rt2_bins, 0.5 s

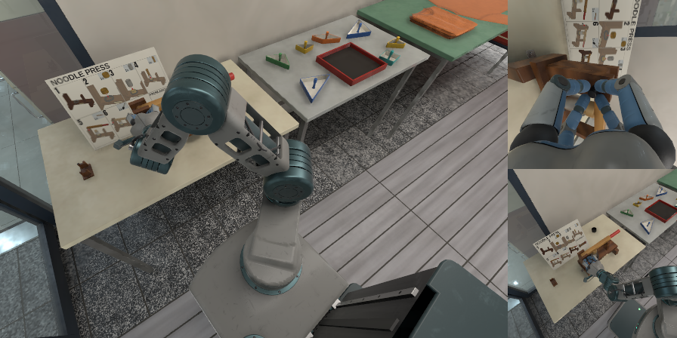R 662 15 231, 89 -16 -43, 17 -75 64, 19, tips 0 -18 157, 19 0 157, 0 20 157, -20 0 157. Base. Camera -7 117 795, 41 -36 -83, -66 -75 0

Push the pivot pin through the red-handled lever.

0 89 133 157 130 146 138 160 128 115 128 141 128 128 128 140 128 116 128 128 128 128 128
